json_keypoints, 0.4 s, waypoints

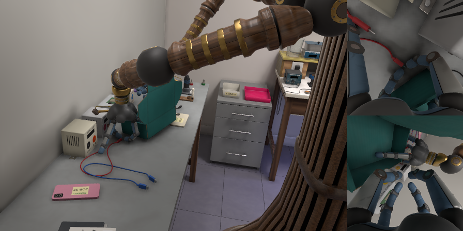R 665 -286 963, 45 77 -45, 64 7 76, 29, tips 0 -24 179, 24 0 179, 0 24 179, -24 0 179. L 703 -106 801, -1 -3 -100, 94 -34 0, 17, tips 0 18 163, 144 0 160, 0 -18 163, -145 0 158. Base. Camera 330 1024 1465, 13 -90 -42, -99 -16 5
{"right": {"points": [611.1, -379.1, 1016.8, 649.3, -288.2, 944.3, 680.7, -284.7, 981.5], "thumb": [0.0, -24.3, 179.1], "index": [24.1, 0.0, 178.9], "middle": [0.2, 24.1, 178.7], "ring": [-24.0, 0.5, 179.2]}, "left": {"points": [703.8, -102.9, 921.1, 720.2, -112.5, 801.2, 685.5, -100.0, 801.1], "thumb": [0.0, 18.2, 163.5], "index": [143.6, 0.0, 159.7], "middle": [0.0, -18.2, 163.4], "ring": [-145.3, 0.0, 157.9]}, "base": [0.0, 0.0, 0.000]}

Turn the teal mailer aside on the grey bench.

{"right": {"points": [610.8, -379.0, 1016.9, 649.2, -288.1, 944.3, 680.6, -284.8, 981.6], "thumb": [0.0, -24.2, 179.1], "index": [24.0, -0.3, 179.0], "middle": [0.2, 24.4, 178.8], "ring": [-23.9, 0.4, 179.2]}, "left": {"points": [703.0, -104.0, 942.4, 720.2, -110.8, 822.4, 684.9, -98.0, 822.4], "thumb": [0.0, 18.6, 162.9], "index": [146.0, 0.0, 157.4], "middle": [0.0, -18.5, 162.8], "ring": [-147.2, -0.7, 154.5]}, "base": [0.0, 0.1, 0.000]}
